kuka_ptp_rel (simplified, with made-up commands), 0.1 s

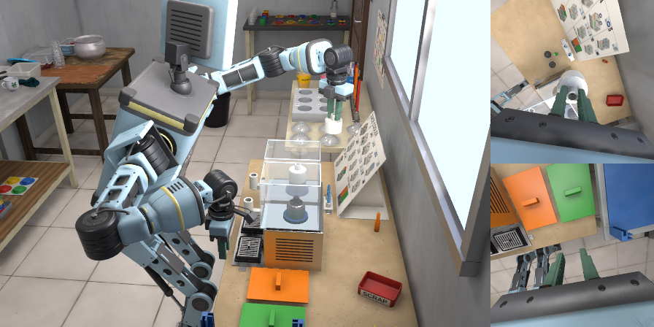R joints 139 96 -110 137 92 -95 42, 300 -404 241, 0 0 -100, 0 -100 0, 29. L joints 132 18 -89 62 103 -105 97, 589 134 415, 0 0 -100, 78 -62 0, 20. Torso joints 437. Base. Camera 546 -1416 1109, -15 85 -50, 99 15 -3

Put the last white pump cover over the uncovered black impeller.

R: PTP_REL {A1 -0.03, A2 -0.19, A3 -0.05, A4 -0.10, A5 0.01, A6 0.06, A7 0.07}
L: PTP_REL {A1 -0.06, A2 -0.08, A3 -0.03, A4 -0.26, A5 -0.04, A6 0.01, A7 -0.19}
L: GRIP(0.0)
SET_base({forward -6.0, left 17.4, turn_left -3.64})
